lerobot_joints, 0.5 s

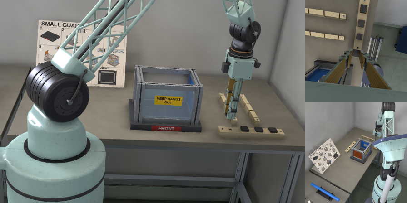R joints 59 39 108 0 32 31, 407 -641 107, 0 -1 -100, -100 1 0, 29. Torso joints 161. Base. Camera -1125 -116 888, 89 -12 -44, -9 -99 9
{"j1.pos": 59.4, "j2.pos": 39.2, "j3.pos": 107.7, "j4.pos": -0.3, "j5.pos": 32.5, "j6.pos": 31.1, "grip.pos": 16, "t1.pos": 160.8, "forward.pos": 0.0, "left.pos": 0.0, "turn_left.pos": 0.0}

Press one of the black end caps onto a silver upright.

{"j1.pos": 54.4, "j2.pos": 31.0, "j3.pos": 108.2, "j4.pos": -0.2, "j5.pos": 40.8, "j6.pos": 35.9, "grip.pos": 0, "t1.pos": 160.7, "forward.pos": 0.0, "left.pos": 0.2, "turn_left.pos": 0.0}
